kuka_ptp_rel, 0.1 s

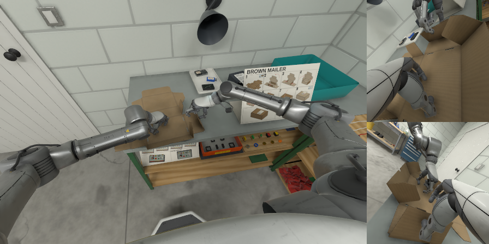R joints 40 55 -49 96 107 -46 -55, 617 -192 844, 6 28 -96, 19 94 29, 31, tips 14 17 123, 16 81 123, 7 47 80, -11 43 72. L joints 49 32 -73 96 37 -48 32, 623 -7 787, 1 -1 -100, -66 76 -1, 28, tips 15 -20 122, 16 -82 123, 7 -47 80, -11 -43 72. Torso joints 750. Base. Head -13 51. Camera 126 -18 1443, 61 -14 -78, -23 -97 0

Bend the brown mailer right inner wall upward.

R: PTP_REL {A1 0.82, A2 0.36, A3 -1.07, A4 -0.14, A5 0.22, A6 -0.16, A7 -0.07}
R: GRIP(28.7)
L: GRIP(33.3)
